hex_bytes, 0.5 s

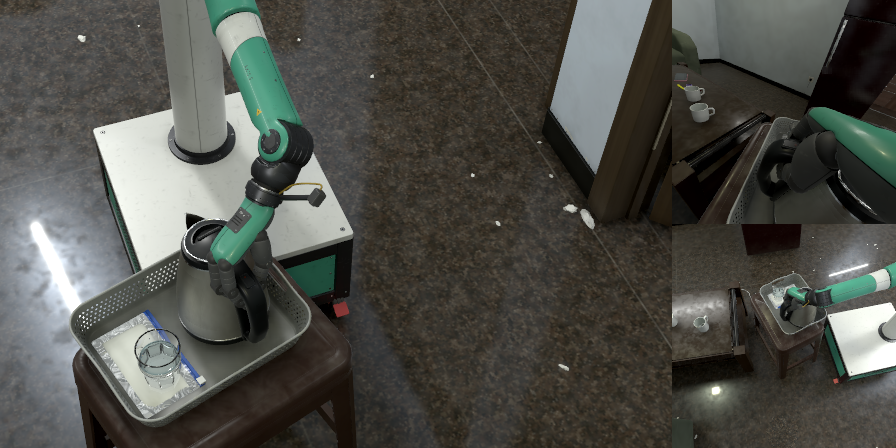R -102 1554 1074, 13 95 -30, -82 -7 -57, 0, tips 23 51 150, 28 67 152, 6 58 149. Camera 2230, 2 78 62, 100 -3 0

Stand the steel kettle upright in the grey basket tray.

85C7E68E87F97227F1FFF800800800800800800800800800
